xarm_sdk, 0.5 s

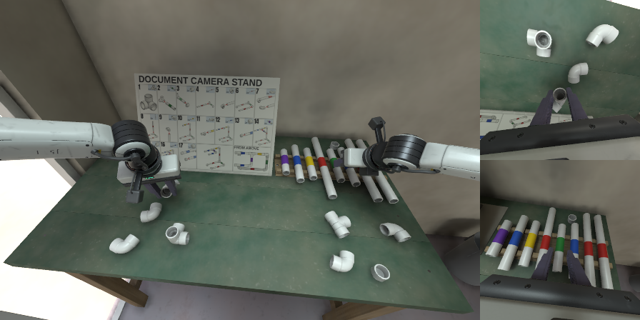R 542 -445 77, 62 -17 -77, -26 -96 0, 36. L 529 144 72, 27 3 -96, -5 100 2, 33. Base. Head -10 44. Camera 151 -14 538, 71 -12 -69, -17 -98 0
right.set_servo_cartesian([541.6, -444.9, 76.7, 179.7, -39.8, -15.1])
right.set_gripper_position(236)
left.set_servo_cartesian([528.6, 144.2, 71.5, 178.9, 15.9, -177.6])
left.set_gripper_position(219)
base.move(0.0, 0.0, 0.0)
head.move(-10.0, 43.9)

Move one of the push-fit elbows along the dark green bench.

right.set_servo_cartesian([541.7, -444.8, 76.6, 179.7, -39.8, -15.0])
left.set_servo_cartesian([482.9, 29.7, 72.0, 179.3, 15.5, -196.1])
left.set_gripper_position(155)
base.move(0.1, 0.0, 0.0)
